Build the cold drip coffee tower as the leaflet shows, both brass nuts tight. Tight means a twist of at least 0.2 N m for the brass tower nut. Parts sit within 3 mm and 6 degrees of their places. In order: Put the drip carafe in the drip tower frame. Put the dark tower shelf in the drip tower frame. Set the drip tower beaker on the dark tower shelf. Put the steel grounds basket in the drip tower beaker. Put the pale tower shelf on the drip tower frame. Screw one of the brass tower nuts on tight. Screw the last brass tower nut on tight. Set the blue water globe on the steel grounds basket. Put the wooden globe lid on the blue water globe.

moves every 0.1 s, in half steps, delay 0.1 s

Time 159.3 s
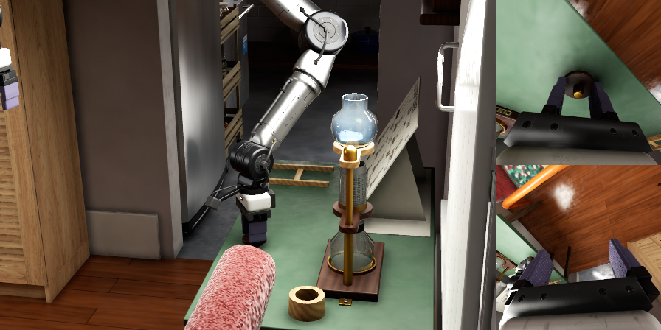C521 R367619648500600500410500544094e319580714 L497707670501600499469501595040e538603710

hold
L499500501500500500466
hold
hold
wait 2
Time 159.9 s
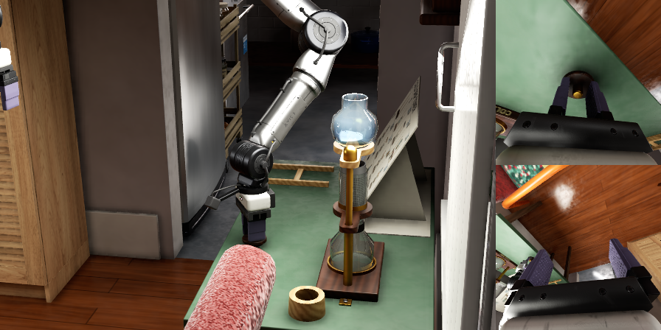C521 R367619648500600500410500544094e319580714 L497707670501600499469501595025e538603711

hold
hold
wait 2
L500492500
L501478499
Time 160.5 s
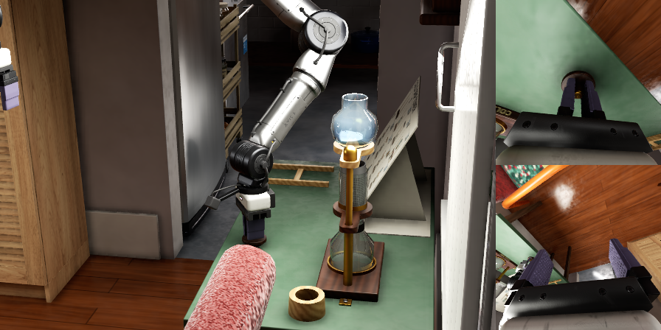C521 R367619648500600500410500544094e319580714 L497707670501600499469501595014e538603711

L503456497
L506436494
L511416486
L519402476
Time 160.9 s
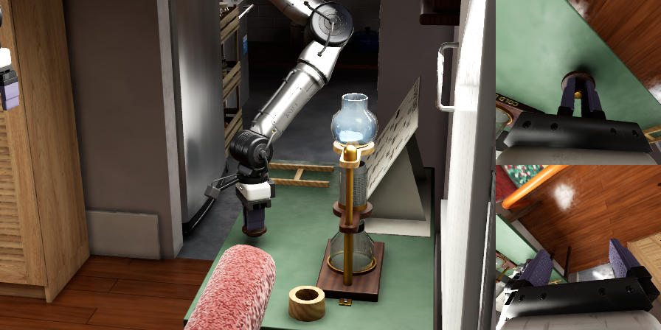C521 R367619648500600500410500544094e319580714 L497699670501600499469501595014e543597709

L524394468
L527394465e536404465
L527394465
L527394465
